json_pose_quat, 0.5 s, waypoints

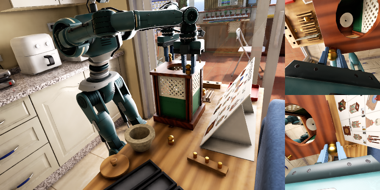R 583 -87 281, 0 0 -100, 100 -7 0, 26. L 425 75 281, 0 0 -100, -42 -91 0, 25. Base. Camera 826 -791 536, -52 74 -43, 85 52 -12
{"right": {"position": [0.583, -0.087, 0.281], "rotation": [0.000, -0.732, -0.682, 0.001], "gripper": 0.026}, "left": {"position": [0.425, 0.075, 0.281], "rotation": [0.001, -0.977, 0.214, 0.001], "gripper": 0.025}, "base": [0.000, 0.000, 0.000]}

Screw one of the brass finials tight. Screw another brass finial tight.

{"right": {"position": [0.582, -0.087, 0.281], "rotation": [0.001, -0.819, -0.574, 0.004], "gripper": 0.041}, "left": {"position": [0.425, 0.074, 0.281], "rotation": [0.001, -0.938, 0.348, 0.001], "gripper": 0.040}}
